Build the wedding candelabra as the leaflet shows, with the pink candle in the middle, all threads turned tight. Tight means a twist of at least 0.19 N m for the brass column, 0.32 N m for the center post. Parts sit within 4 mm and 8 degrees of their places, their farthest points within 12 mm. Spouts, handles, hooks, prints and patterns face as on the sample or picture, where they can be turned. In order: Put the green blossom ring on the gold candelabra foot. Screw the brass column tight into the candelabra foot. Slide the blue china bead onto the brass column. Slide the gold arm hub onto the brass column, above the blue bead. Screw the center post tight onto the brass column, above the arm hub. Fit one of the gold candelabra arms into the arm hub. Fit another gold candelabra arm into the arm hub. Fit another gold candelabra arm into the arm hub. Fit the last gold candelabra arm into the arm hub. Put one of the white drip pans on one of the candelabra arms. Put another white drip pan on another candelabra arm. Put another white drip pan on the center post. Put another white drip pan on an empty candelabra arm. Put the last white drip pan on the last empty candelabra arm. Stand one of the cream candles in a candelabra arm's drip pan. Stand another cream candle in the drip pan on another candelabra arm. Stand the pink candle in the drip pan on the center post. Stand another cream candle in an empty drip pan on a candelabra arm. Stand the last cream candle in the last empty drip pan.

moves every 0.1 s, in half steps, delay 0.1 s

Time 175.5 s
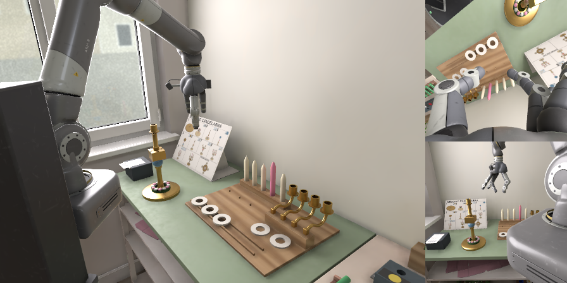C519 R481570516500600500500500600046t500464676i530624657m500533678r470622659e424464444

R590532449500524500500
R590536449499524498500e534518518
R587538451500526497500
R587538451500526497500
R589538447502524499500
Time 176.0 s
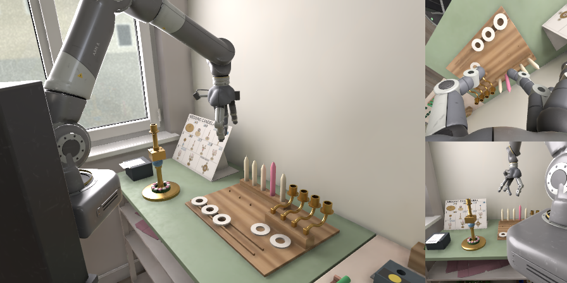C519 R506580502500600500523500597046t500464676i530624657m500533678r470622659e434469448

R589538447502524499500
R589538447500524500500
R588538448499524498500
R590538449500524497500
R589536450502524499500
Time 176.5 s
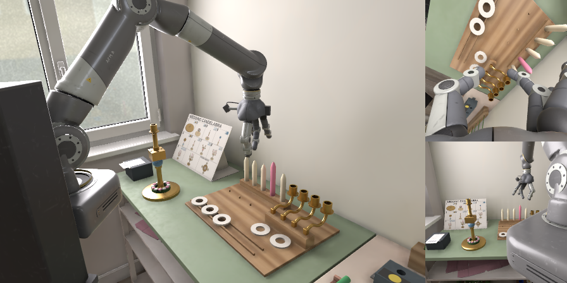C519 R530590488500600499546501589046t500464676i530624657m500533678r470622659e450478451

R588538448502524499500
R588538448500524497500
R589538450500526497500
R589538450502526499500
R588538448500524500500
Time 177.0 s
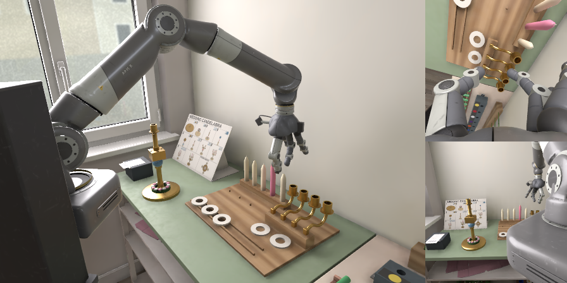C519 R555601474500600499565500576046t500464676i530624657m500533678r470622659e467492451

R588538448500524497500
R587540451500524497500
R582544454500522497500
R573548459500520497500
R549542474502512499500
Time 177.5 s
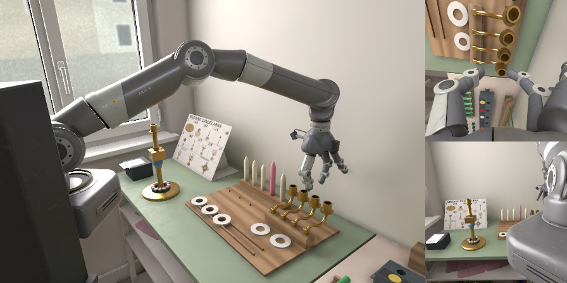C519 R579612460500600499581501559046t500464676i530624657m500533678r470622659e485515445

R525530486502506499500
R510514497
R503504500
hold
hold
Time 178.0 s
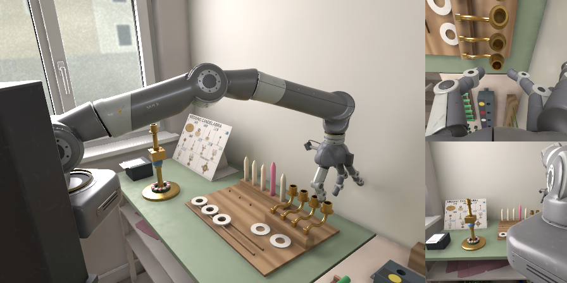C519 R586619456500600500584500553046t500464676i530624657m500533678r470622659e491527441

hold
hold
R500516503
R500532506
R501542504
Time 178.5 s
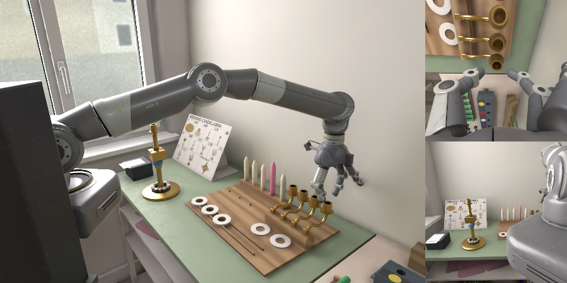C519 R586620456500600500584500554046t500464676i530624657m500533678r470622659e491527441

R500540503
R499532498501500502500
R500522500
hold
R500502500
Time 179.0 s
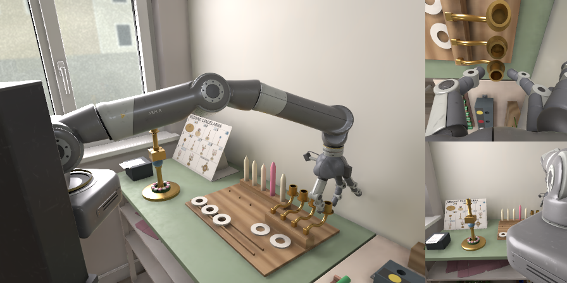C519 R586630457499600500584500554046t500464676i530624657m500533678r470622659e493533441

hold
R500500500t500505500m500495500r500503498
Rt500506500m500494500
Rt500506500m500494500
Rt500506500m500494500
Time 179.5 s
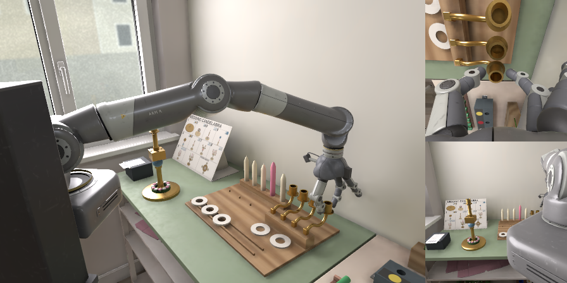C519 R586630457500600500584500554039t500468676i530624657m500530678r470623658e493534441

Rt500506500m500494500
Rt500506500m500494500
Rt500502500m500494500
Rt500506498i500499501m500490497r500499501
Rt500518493i500495505m500473488r500494505
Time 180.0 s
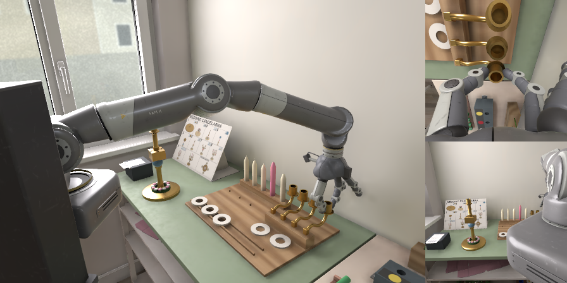C519 R586630457500600500584500554026t500473677i530624657m500523679r470624657e493534441

Rt500529487i500493506m500458477r500493506
Rt500532485i500493506m500455474r500492506
Rt500532485i500492506m500455474r500492506
Rt500527488i500492506m500461479r500492506
Rt500521491i500492506m500468485r500492505
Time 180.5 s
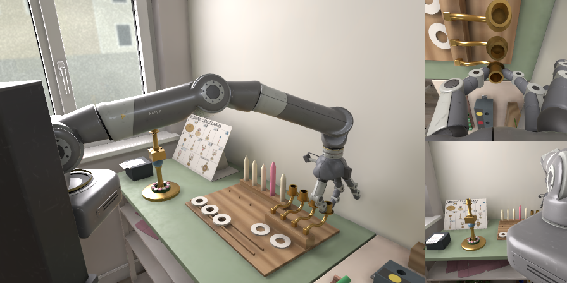C519 R586630457500600500584500554022t500476675i530615665m500521678r470614665e493534441

Rt500516494i500492505m500476490r500492505
R500498500t500515495i500492505m500478491r500492505
R500486500i500493504r500492505
R500474500i500494503m500477491r500492504
R500468500t500517494m500475490r500493503
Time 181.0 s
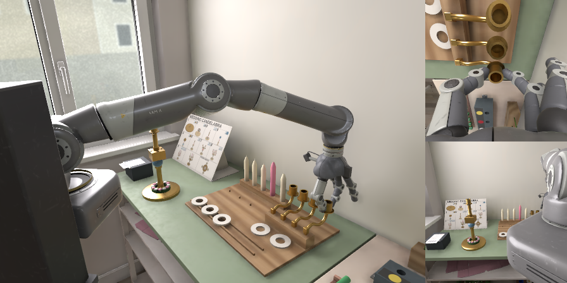C519 R586629457500600500584500554024t500475676i530603673m500522678r470602673e493533441

R500468500i500496502r500495502
R500468500t500520492i500496502m500470487r500497502
R498466501t500523491m500466484r500498501
R493462504500498500500t500526489m500462481
R484458512500496500500t500529487i500498500m500458477
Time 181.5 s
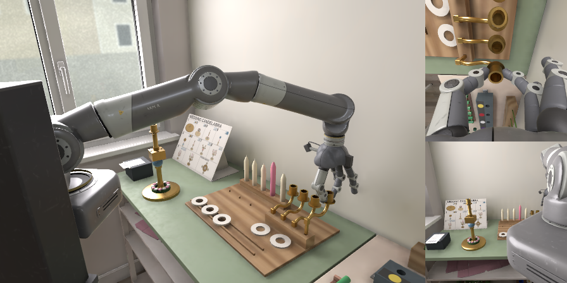C519 R586620457500600500584500554023t500475676i530597676m500521678r470595676e492528441

R460452527500490500500t500532485m500454474
R436450545498484501500i500498500
R421450555498480501500t500531485
R415456557498480501500e435418538
R415460557498480501500e434428533
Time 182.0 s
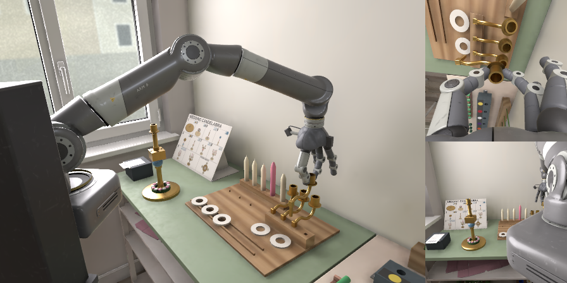C519 R571607467501600500576499565022t500476675i530594676m500522678r470594676e481509447

R416462559498480501500e437436525
R416462559498478501500e439440518
R415462557500478503500e439446515
R415462557500480503500
R415462557498480501500
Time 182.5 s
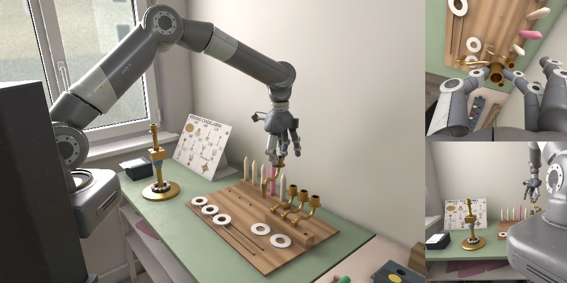C519 R548597483501600500562499579022t500476675i530594676m500522678r470594676e463490454

R418462558498480501500
R416462559501480502500
R416462559500480503500
R415460557498480501500
R418462558498480501500
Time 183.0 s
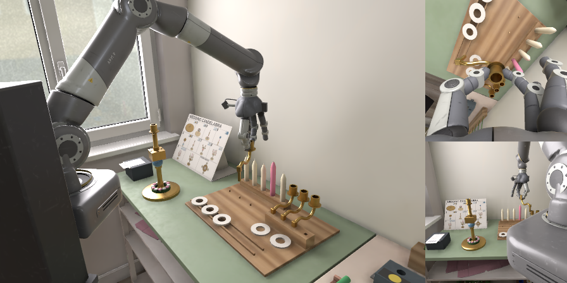C519 R525587499501600501546499589022t500476675i530594676m500522678r470594676e447478455

R416462559500478500500
R418462558500478500500
R415460557500480503500
R415462557500480503500
R418462558498480501500
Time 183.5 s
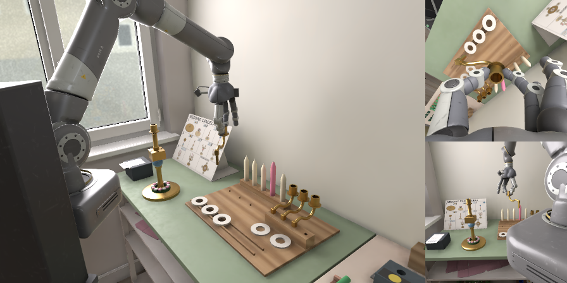C519 R501576515500600501527499596022t500476675i530594676m500522678r470594676e434471453

R418462558498480501500
R416462559500478500500
R416464556500478500500
R416462556500480500500
R416462559501480502500
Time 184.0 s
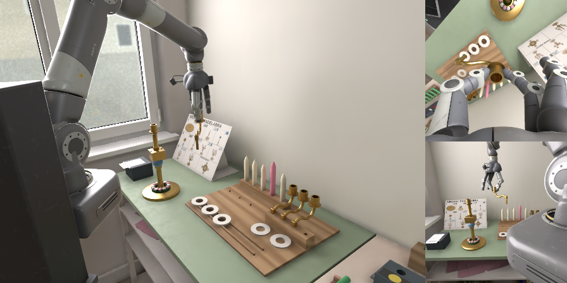C519 R478566531501600501507499600022t500476675i530594676m500522678r470594676e425468453

R416462559500480503500
R418462558498480501500
R418462558500480500500
R418462558500480500500
R415462557500478500500
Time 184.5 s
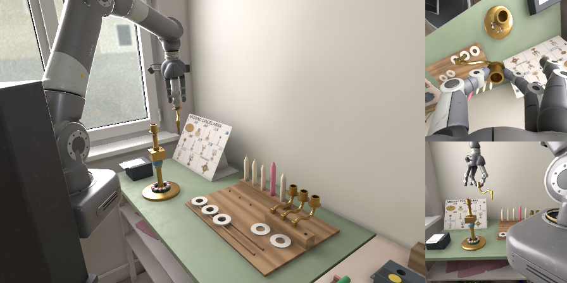C519 R455556547500600501487499599022t500476675i530594676m500522678r470594676e418469456

R416464559500478500500
R416464559501480502500
R418464558501480502500
R416468556500480500500
R415486557500480500500
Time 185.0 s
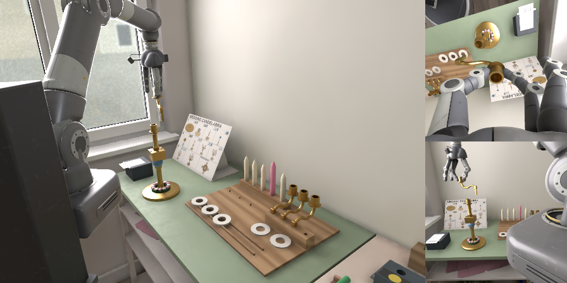C519 R432546563500600501468499595022t500476675i530594676m500522678r470594676e413473464

R418510558500480500500
R436550545500484500500
R459582530501490502500
R482600513501494502500
R496602501
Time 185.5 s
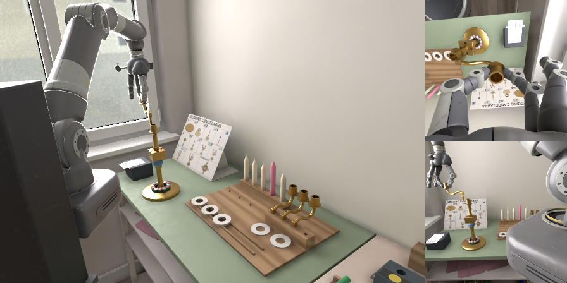C519 R415557575500600501454499589022t500476675i530594676m500522678r470595676e408482476

R502592496
R506572492
R510546487
R510526481
R508510485
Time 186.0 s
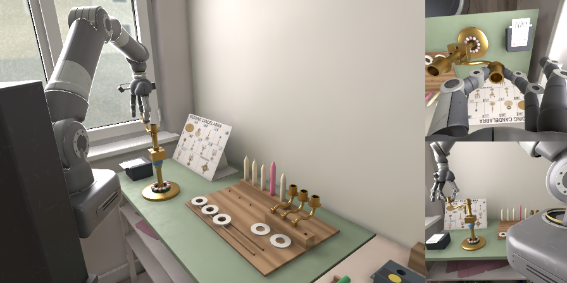C519 R415578574499600501454499589022t500476675i530594676m500522678r470595676e409484478

hold
hold
hold
R499506498498498501500
R499510498498496501500
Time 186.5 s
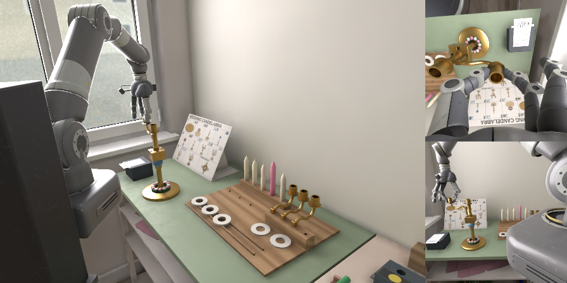C519 R416579572499600501454498589022t500476675i530594676m500522678r470595676e409483476

R500512500500496500500
R500510500
R499510498
R500508500
R500506500
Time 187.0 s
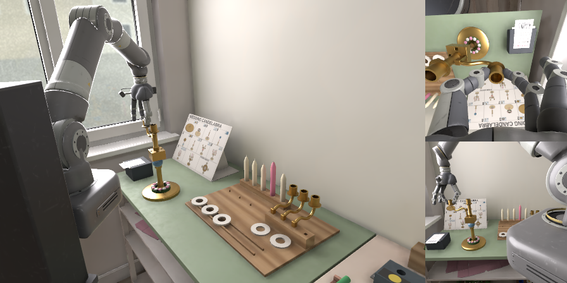C519 R416582572499600501452498588022t500476675i530594676m500522678r470595676e410483477

hold
hold
hold
R500508500
R500520500
R499526498
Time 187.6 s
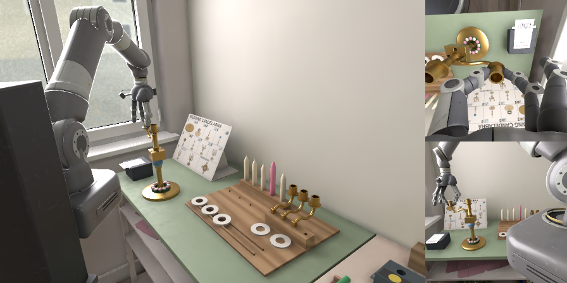C519 R416584572499600501452498588022t500476675i530594676m500522678r470595676e410484478

R500524497
R502520499
R500516500t500523491m500463482
R500508500t500508498m500486496
Rt500499500m500501500
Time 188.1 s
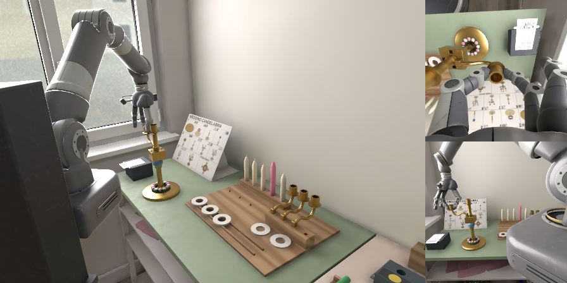C519 R416590572499600501452498588023t500476675i530594676m500522678r470595676e410486479

Rt500498500m500502500
Rt500497499m500502499
Rt500496499m500503499
R500500500t500490500i500514493m500510499r500514492
Rt500492501i500517491m500509500r500517491
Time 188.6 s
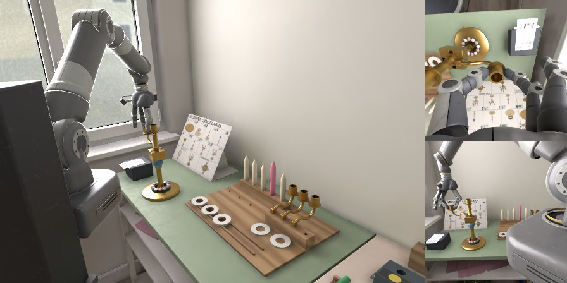C519 R416590572499600501452498588032t500471675i530595676m500527678r470595676e410486479

Ri500520488m500505500r500517490
Ri500514491r500514490
Rt500499500i500511492r500513490
Ri500509493
Rr500506496
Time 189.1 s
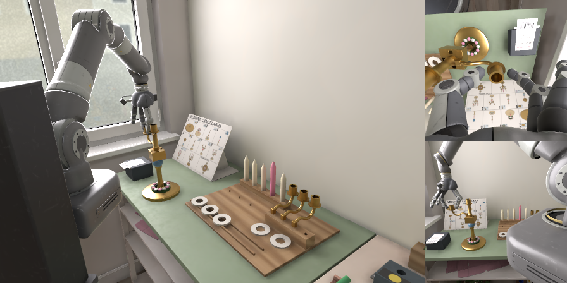C519 R416590572499600501452498588045t500465676i530620661m500533678r470620660e410486479

Rr500503498
hold
R500496500
R500478500
R502456499
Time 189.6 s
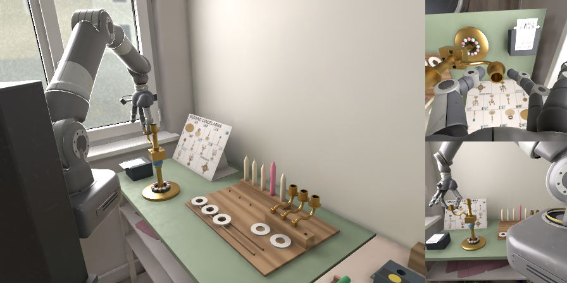C519 R416589572499600501452499588046t500465676i530624657m500533678r470625657e410486479

R508434493501502502500
R518422487501504502500
R545430472500512500500
R570450456500518500500
R585474445500522500500
